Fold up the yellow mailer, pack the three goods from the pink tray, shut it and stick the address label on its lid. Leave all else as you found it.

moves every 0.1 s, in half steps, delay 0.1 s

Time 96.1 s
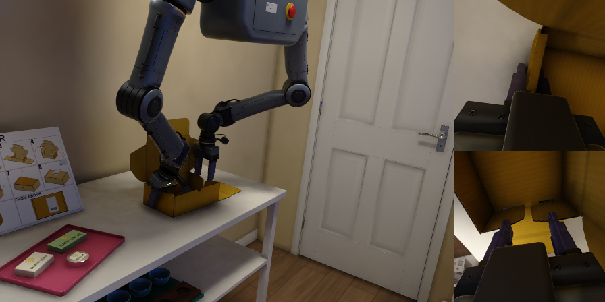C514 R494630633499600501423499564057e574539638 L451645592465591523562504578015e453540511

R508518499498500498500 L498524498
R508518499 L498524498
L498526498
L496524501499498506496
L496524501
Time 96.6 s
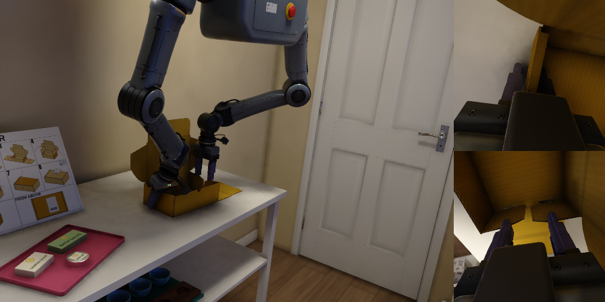C514 R494630633499600500423499564056e574539638 L451646591465591521562505578025e454541512

hold
hold
hold
L496524501503498507496
hold
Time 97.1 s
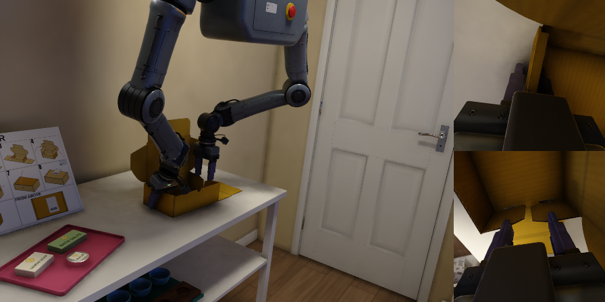C514 R494630633499600500423499564056e574539638 L451646591466592520562506578017e454541512

hold
R511494502500506498511 L496518501507500505492
R514472510500514498504 L498510500512502500500
R519470523500530500500
R525484534500544500494 L496510499505502507500
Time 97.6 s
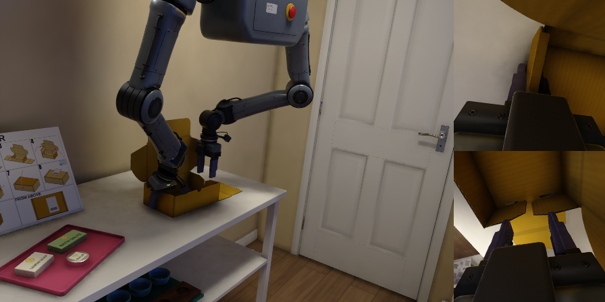C514 R496626635500600500432499573060e578539634 L452646592469592525563500578014e453540510

R534496538500554500500 L496510499503502507494
R534500542500562500490
R540504547500566500500
R540506551500566500500
R545512557502564500500
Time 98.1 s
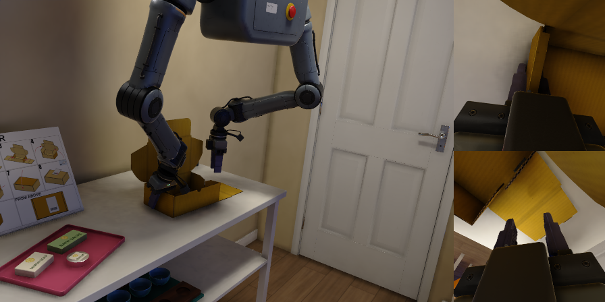C514 R506626646500600500478500598044e583538626 L452646592469592525563500578013e453540510

R548520560502564500503
R553526565502564500500
R555530567502564500507
R558534568504564499500
R553542563504560497508
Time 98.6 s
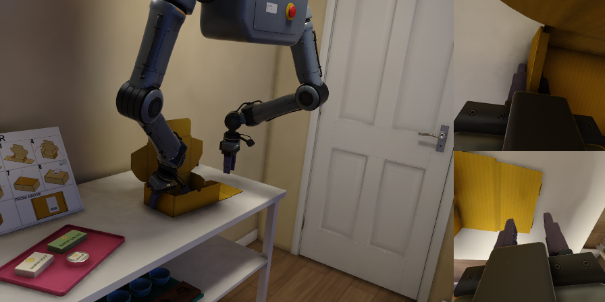C514 R520632664500600501540499592049e584538617 L452646592469592525563500578013e453540510

R537558544502542498500
R519568525502522500500
R508546511502508500500
R503516504
hold
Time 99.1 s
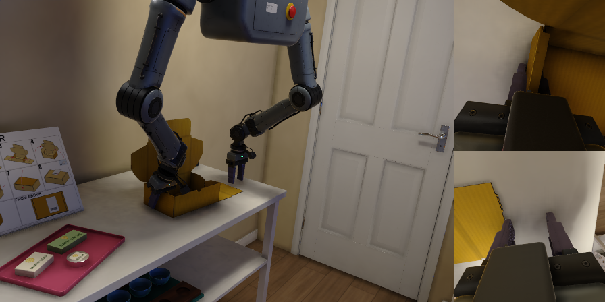C514 R527645673502600502563497577052e579540620 L452646592469592525563500578013e453540510

hold
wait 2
R504508497
R506516497
R502516498500502502500
R498512498
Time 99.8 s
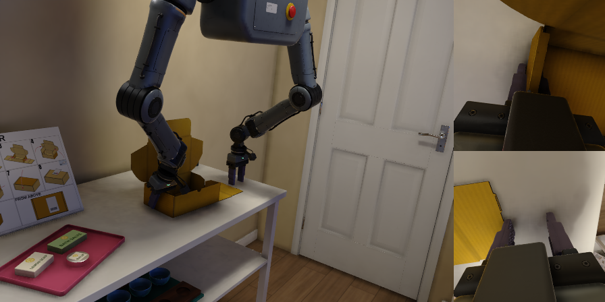C514 R528647672502600502563497578052e579540621 L452646592469592525563500577013e453540510

R495506493500500500500
R490500488
R492496489498500500500
R495488493496500503500
R494480491493498505500
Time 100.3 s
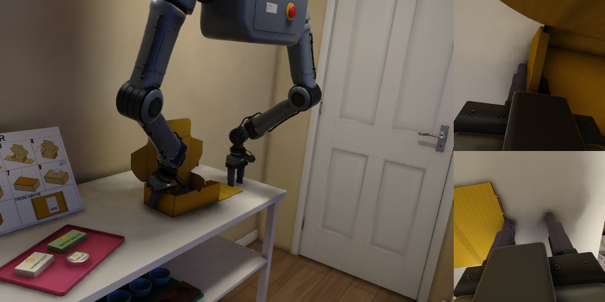C514 R527648671502600502564497577051e579540621 L452646592469592524563501578013e453540510

R492474487488498510500
R486470482481500516500
R481468475477500519500
R476470468475500521500
R473476462473498521500
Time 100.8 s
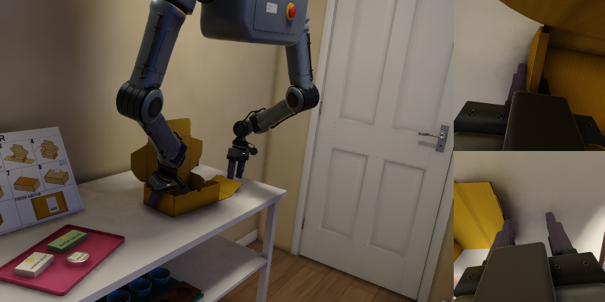C514 R524639669489599488563516576051e572542614 L452646592469592524563501578013e453540510

R467488455477498519500
R464500452482500514500
R467522455 L495510497
R481526473
R486500478502500498500
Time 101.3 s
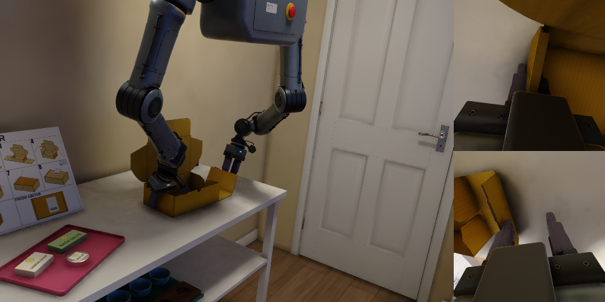C514 R517639660478594474560534572052e565543613 L452646592469592525563500577013e453540510

R481468473504500497500
R475454466504498497500
R473452464
R465454456
R459458447
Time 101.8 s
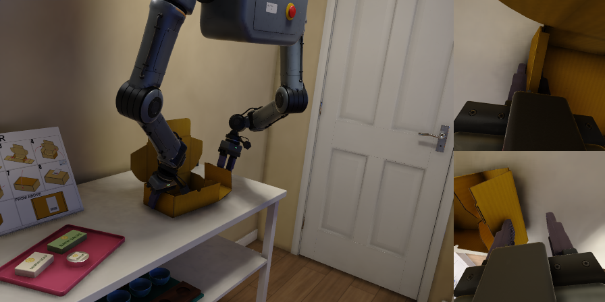C514 R512630653480595476560531574052e564542604 L452646592469592525563501577013e453540510

R454472439
R449484436
R452498440
R460508449
R478508470
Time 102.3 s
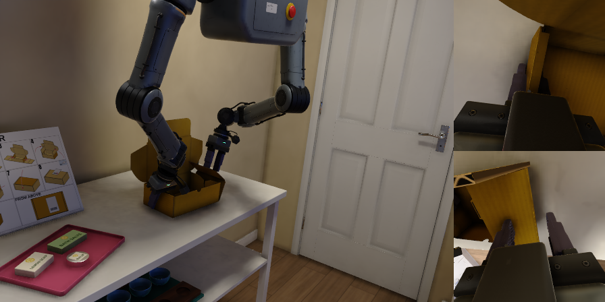C514 R499624637480595476560531574052e564540594 L452646592469592525563500577013e453540510

R494504489
hold
hold
R492516489503500495500 L495510497505498507506
R482530481509500492500
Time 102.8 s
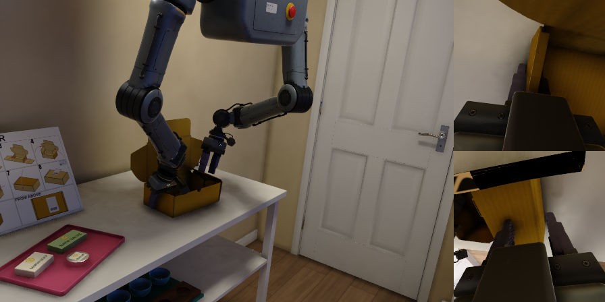C514 R495625633480595476560531573052e566540594 L452646592469592525564500577013e453540510

R484532489521500492500
R487530498529502494500
R488530502535502500500
R485530505536502505500
R485528509534504510500
